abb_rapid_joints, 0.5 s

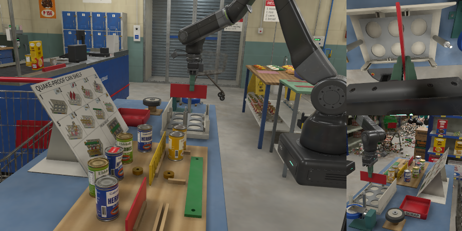R joints 28 42 73 0 65 -29, 523 -314 176, 0 1 -100, 2 -100 -1, 4. Torso joints 503. Base. Camera 487 913 419, 9 -95 -29, -99 -11 4
MoveAbsJ [27.6,41.8,73.0,0.4,65.4,-28.7], vmax, fine, tool0;
g_MoveTo 4.4;
Set_torso [503.4];
Set_base [0.0,0.0,0.0];

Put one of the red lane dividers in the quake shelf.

MoveAbsJ [28.8,43.8,72.8,0.1,63.0,-28.3], vmax, fine, tool0;
g_MoveTo 0.0;
Set_base [-0.1,-0.2,0.0];
